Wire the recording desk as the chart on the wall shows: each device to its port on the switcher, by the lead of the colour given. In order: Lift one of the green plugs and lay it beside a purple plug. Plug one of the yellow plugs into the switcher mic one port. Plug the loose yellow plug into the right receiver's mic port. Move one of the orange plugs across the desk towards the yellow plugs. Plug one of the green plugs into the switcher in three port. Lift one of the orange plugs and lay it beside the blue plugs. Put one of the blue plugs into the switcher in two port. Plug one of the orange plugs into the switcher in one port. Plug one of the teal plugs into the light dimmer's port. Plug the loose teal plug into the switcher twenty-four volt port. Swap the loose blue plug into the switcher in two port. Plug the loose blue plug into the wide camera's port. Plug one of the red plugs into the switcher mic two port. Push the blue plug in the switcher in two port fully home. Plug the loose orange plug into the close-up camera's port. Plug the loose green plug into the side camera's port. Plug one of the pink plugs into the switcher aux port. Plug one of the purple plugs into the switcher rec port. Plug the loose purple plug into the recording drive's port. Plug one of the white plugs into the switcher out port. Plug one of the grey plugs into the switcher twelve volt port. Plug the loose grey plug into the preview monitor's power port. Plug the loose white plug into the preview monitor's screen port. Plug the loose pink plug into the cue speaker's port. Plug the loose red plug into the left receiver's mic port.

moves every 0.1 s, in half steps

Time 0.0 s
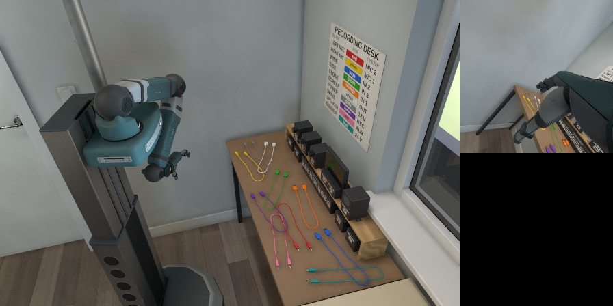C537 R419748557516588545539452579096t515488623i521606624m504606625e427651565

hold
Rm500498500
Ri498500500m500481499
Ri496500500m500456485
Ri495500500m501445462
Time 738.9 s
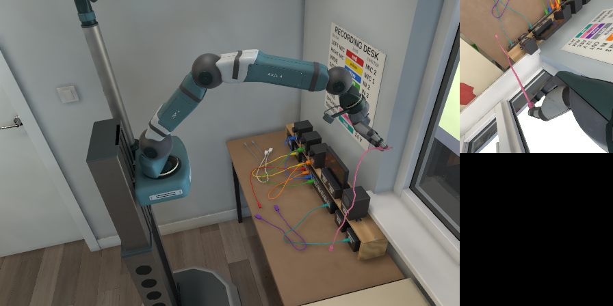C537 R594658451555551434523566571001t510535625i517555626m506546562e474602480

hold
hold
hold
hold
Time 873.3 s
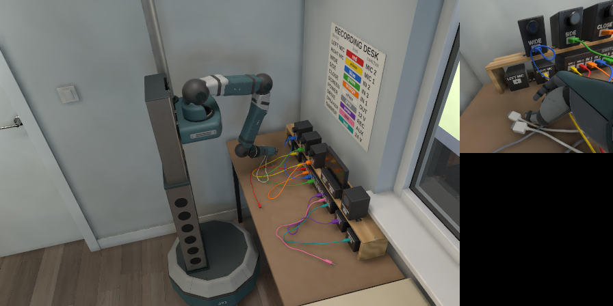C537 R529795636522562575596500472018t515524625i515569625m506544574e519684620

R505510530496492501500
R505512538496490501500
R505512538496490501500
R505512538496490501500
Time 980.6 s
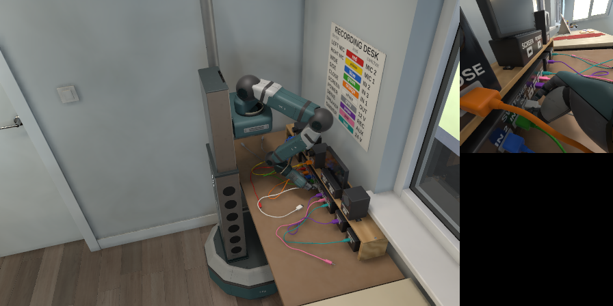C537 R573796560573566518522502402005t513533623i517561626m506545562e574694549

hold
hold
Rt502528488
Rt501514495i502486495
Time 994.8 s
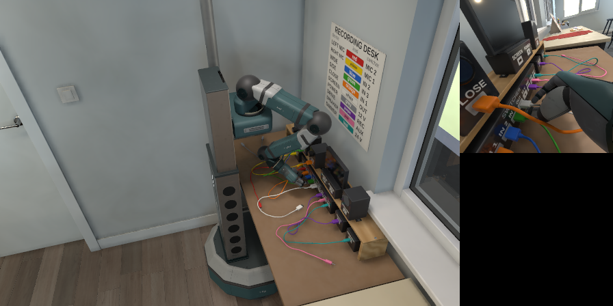C537 R564789563577562516515507401005t516533624i515561625m507544574e572697547

R500494467500512500500
R497492458500514500500
R493490459500516500500
R485484459500518500500t500499500
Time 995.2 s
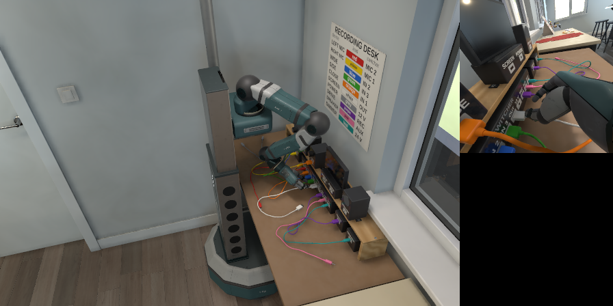C537 R564787556578562508505507400011t515529625i516564625m507544574e568693540

R480482462500518500500
R479482466500516500500
R482484473500512500500
R489492485498508500500
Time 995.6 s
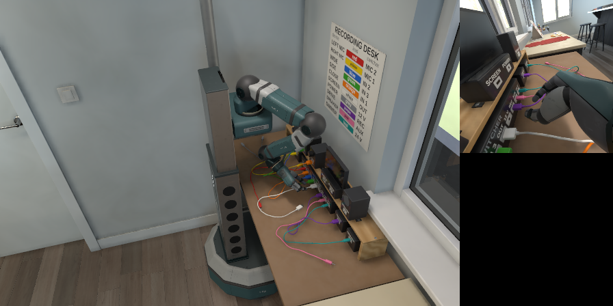C537 R560784548579562499494507400011t515528624i516565625m507544574e562689533

hold
R500500498
hold
hold
hold
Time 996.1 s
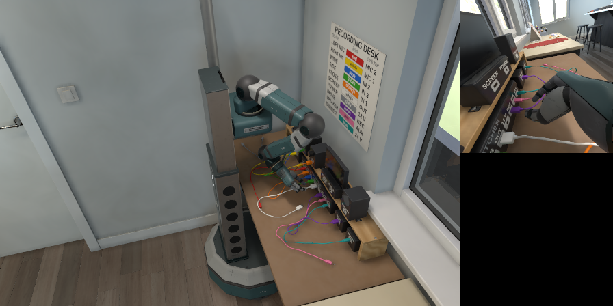C537 R559783547579561498493506400011t515528624i516565625m507544574e561689532

hold
hold
B493500500
B479500500
B464500502
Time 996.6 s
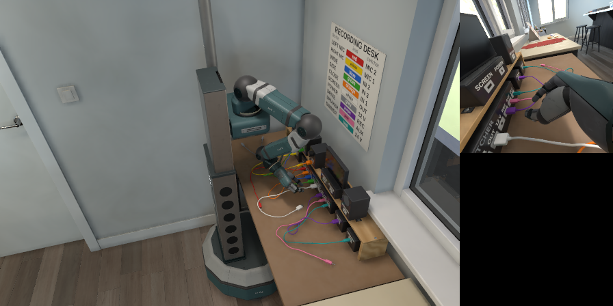C537 R554784546579562497492506401011t515528624i516565625m507544574e557689531

B453500504
B444499504
B439499504
B438499502
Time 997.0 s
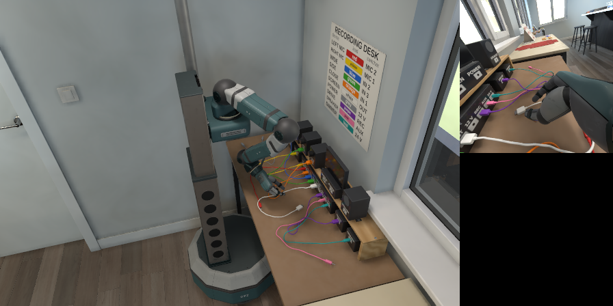C537 R531783541579561498493506400011t515528624i516565625m507544574e536689527

B442499500
B449499500
B460500499
B473500499
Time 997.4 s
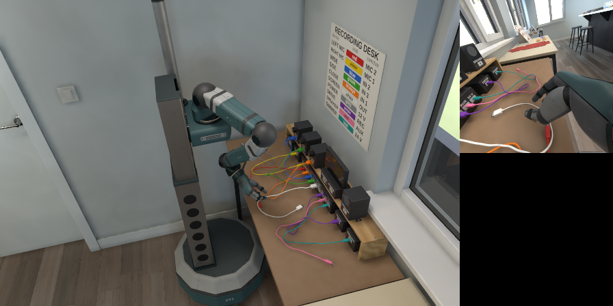C537 R511783537579561498493506400011t515528624i516565625m507544574e515689522

B488500500
hold
hold
hold
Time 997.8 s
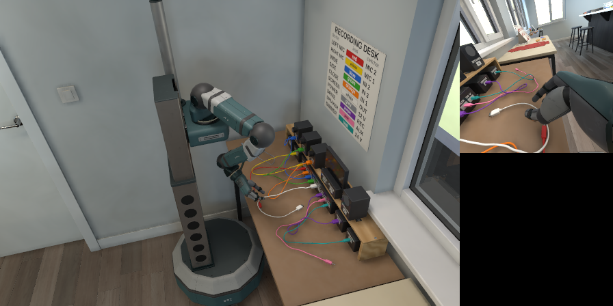C537 R510783537579561498493506400011t515528624i516565625m507544574e512689522

hold
hold
hold
R500500502492494506500 B500500500
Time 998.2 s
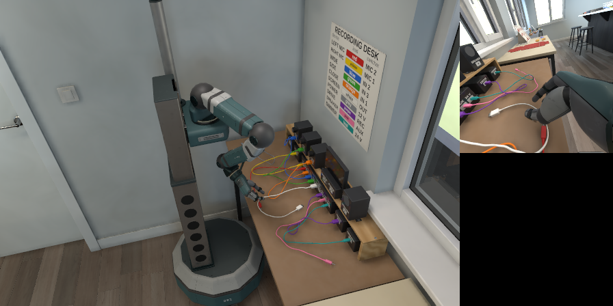C537 R510783537579562498493506400011t515528624i516565625m507544574e512689521

R499500504486486515500
R499500504481482520500
R501500504480480522500
R501500504478480522500
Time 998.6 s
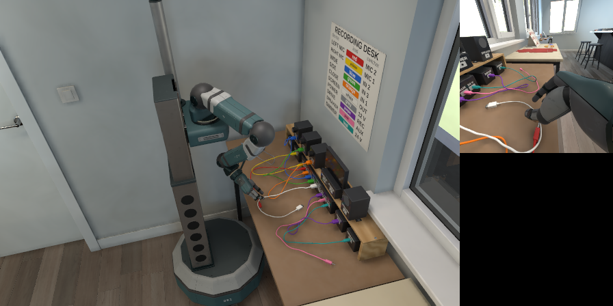C537 R509784538569572499507492401011t515528624i516565625m507544574e512688522

R499500506478480522500
R499500506478478522500
R501500506478478522500
R501500506478478522500
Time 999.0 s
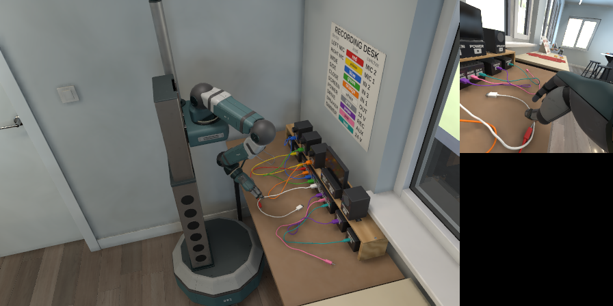C537 R509784539557582496524478405011t515528624i516565625m507544574e513686522

R501500506480478522500
R501500506481478520500
R501500506479478520500
R501500506479478520500
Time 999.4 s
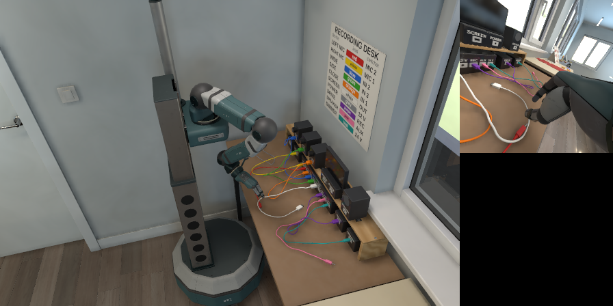C537 R508785540545589491543470415011t515528624i516565625m507544574e515685524

R501502506479478520500
R501502506479478520500
R501502506479478520500
R501502506479478520500
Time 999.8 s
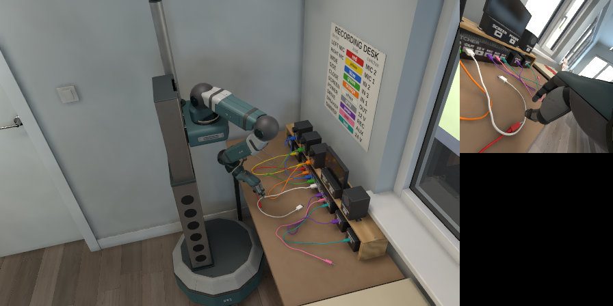C537 R508785541534593483561465429011t515528624i516565625m507544574e517684525

R501502506479478520500
R500502508479478518500
R500502508479478518500
R498502508479476520500
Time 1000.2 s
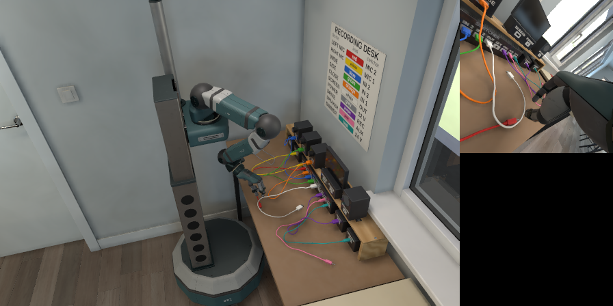C537 R507786542524593473576464446011t515528624i516565625m507544574e519684528

R499502506477476519500
R499502506477478517500
R500502508480478516500
R500502508479476518500
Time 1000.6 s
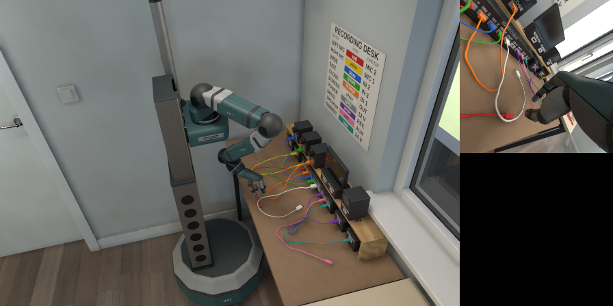C537 R507786543518591462588468465011t515528624i516565625m507544574e521684530

R498504508477476517500
R498504508477476517500
R498504508477476517500
R498502508475476517500
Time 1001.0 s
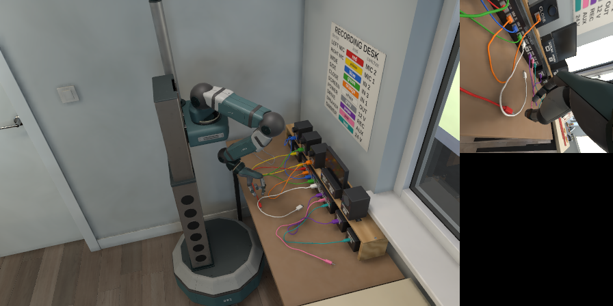C537 R506787544514585449596476487011t515528624i516565625m507544574e523685533

R496504507476476515500
R496504507476476515500
R497504505477476517500
R499506506477476517500
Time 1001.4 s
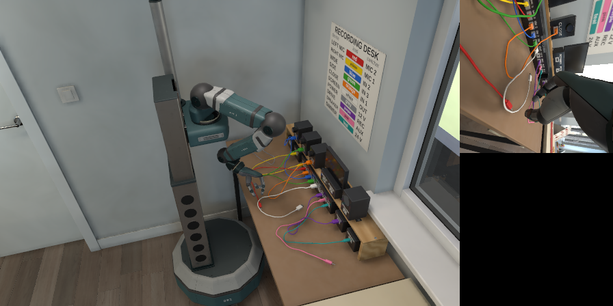C537 R506787545515577438599487508011t515528624i516565625m507544574e524688536

R498508508476476515500
R496516507476478513500
R497524505479480511500
R497532503487488509500
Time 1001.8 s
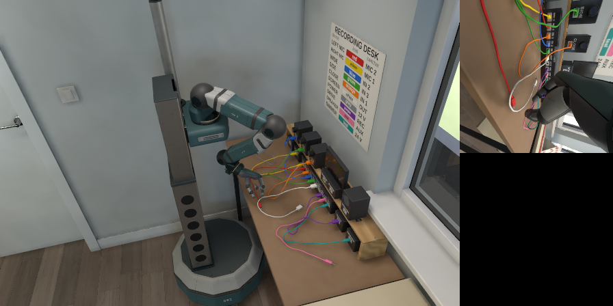C537 R505791546519567428597499524011t515528624i516565625m507544574e525693540

R500534502
R500522500
R500508500500500500500
R500500500
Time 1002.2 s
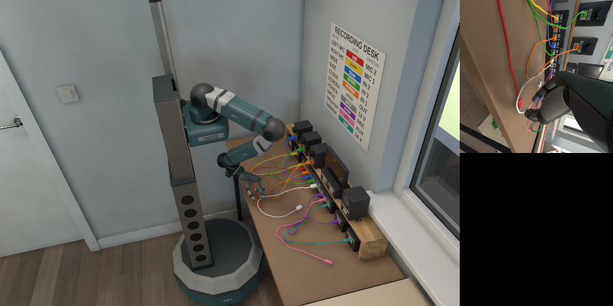C537 R505795546518567428597500525011t515528624i516565625m507544574e525696541

hold
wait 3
R500496500
R500482500e500482500
R500468500e500468500
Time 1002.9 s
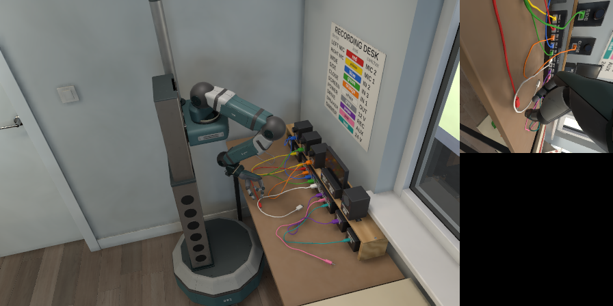C537 R505792546518567428597500525011t515528624i516565625m507544574e525695540

R500464500e500462500
R500472500e500472500
R500486500e500484500
R500496500
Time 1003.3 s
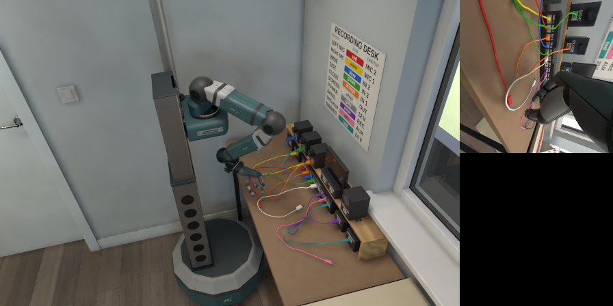C537 R505787546518567428597500525011t515528624i516565625m507544574e525689541

hold
hold
R513496515512498501500
R527494533524498502500
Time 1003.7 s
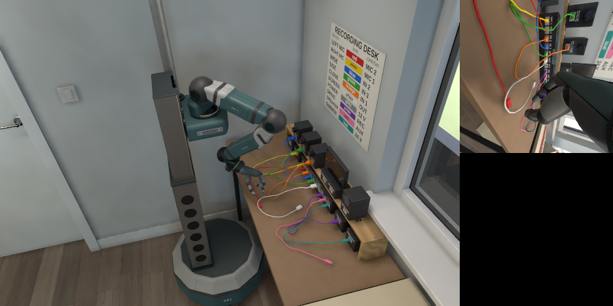C537 R507787548519571432597499526011t515528624i516565625m507544574e526687542

R536490546532498504500
R537490552535498506500
R535490560535498506500
R531490569537498507500
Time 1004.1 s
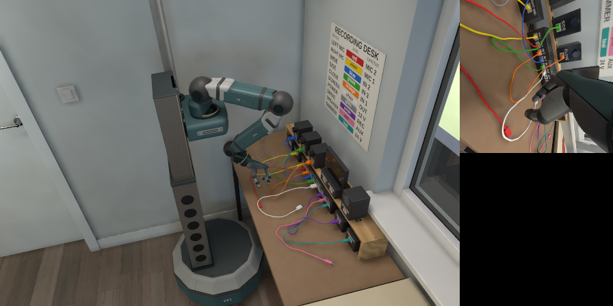C537 R514786560516586452596496526011t515528624i516565625m507544574e534674554

R522492579537498509500
R516494588537498511500
R510494597535496510500
R504494604535496510500
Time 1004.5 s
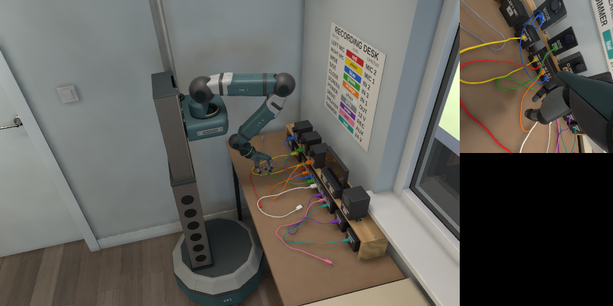C537 R517785579510597476596496527011t515528624i516565625m507544574e539664575

R502494605534498512500
R498496604532498512500
R493498605532500512500
R487500606533502510500
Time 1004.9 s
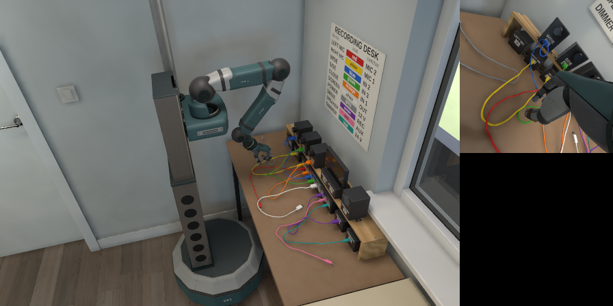C537 R516784602502600499596498527011t515528624i516565625m507544574e537659600

R481502605533502508500
R475504603535504508500
R472504600537504507500
R469506597537504507500
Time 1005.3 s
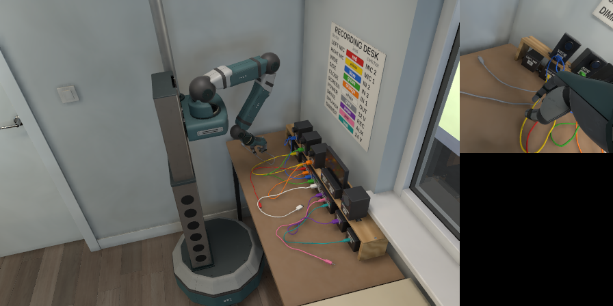C537 R511785624497597524597497523011t515528624i516565625m507544574e528661623

R468508591537504507500
R468512585537504509500
R467514577535504508500
R469518571533502508500
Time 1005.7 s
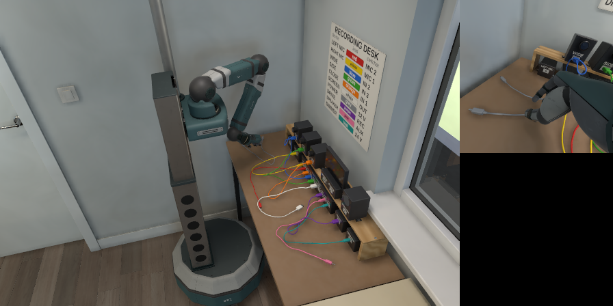C537 R504787642492587548598498520011t515528624i516565625m507544574e517668639

R471520561531502507500
R473522553529502507500
R474524547527500506500
R475526543527500506500
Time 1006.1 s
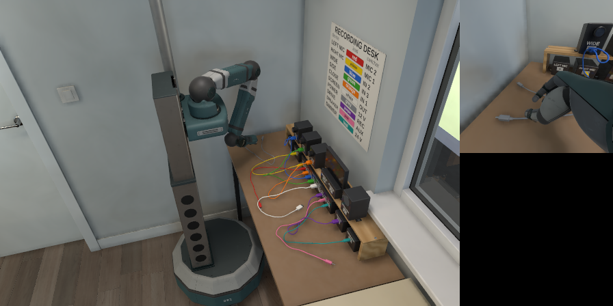C537 R498792654488575565598499519011t515528624i516565625m507544574e507678648

R479524536523500506500
R483518529519500507500
R490510516
hold
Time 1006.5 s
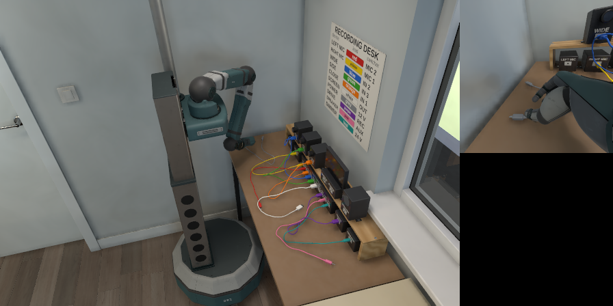C537 R495795659486567573598500519011t515528624i516565625m507544574e501686651

R500500500
hold
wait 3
R493510513500496500500t500503500i500499500
R485520527500492500500t500507498i500495499m500500498
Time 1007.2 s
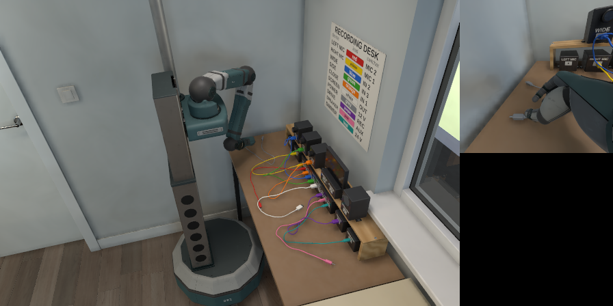C537 R495795660485567573598500520011t515529624i516564625m507544574e500686651

R484524533500490500500t500503500i500499500m500499500
R484522531500490500500t500499500
R486522523500492500500m500500501
R490522516500494500500
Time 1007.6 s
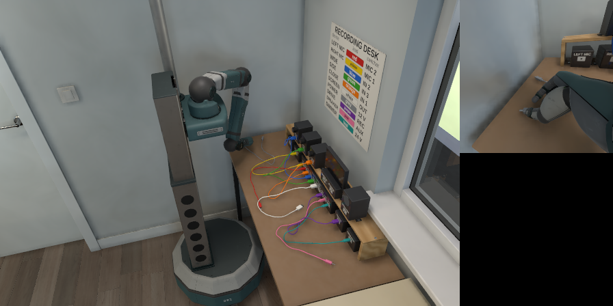C537 R491800666480567572596500527007t515531624i516563625m507543574e495689654

R496520509
R499518504
hold
hold
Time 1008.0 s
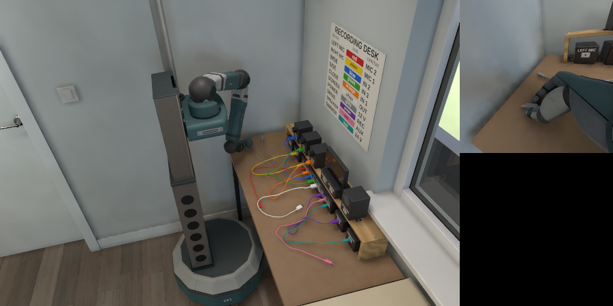C537 R491804667479567572596500528008t517531624i516563625m507544574e493691653

Rt499504500i500497500
hold
hold
Rt499504500i500496500
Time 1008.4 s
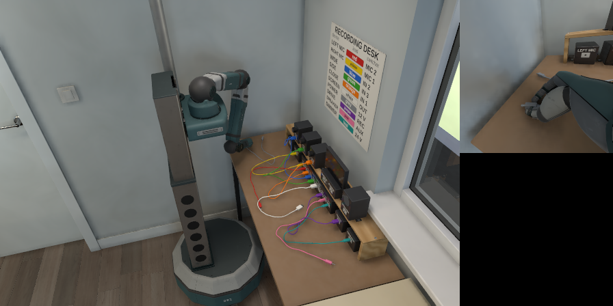C537 R491804668479567572596500528005t517533624i516562625m507544574e494691653

Rt498504500i500496500
Rt498504500i500495500
Rt499500500i500497500
Rt499507497i501492497m500500499
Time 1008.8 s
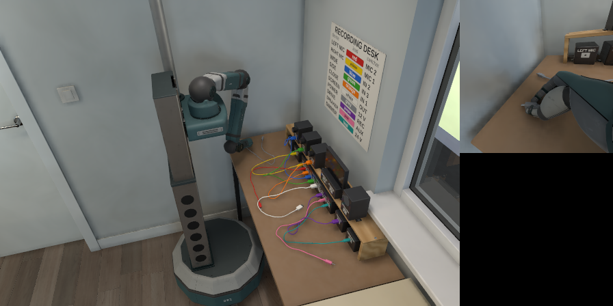C537 R491803667479567572596500528002t517535625i516560626m507544574e494691653

Rt500514495i502486495m500500497
Rt501519493i503482493
Rt500518493m500500497
R500502500t500518493m500500497
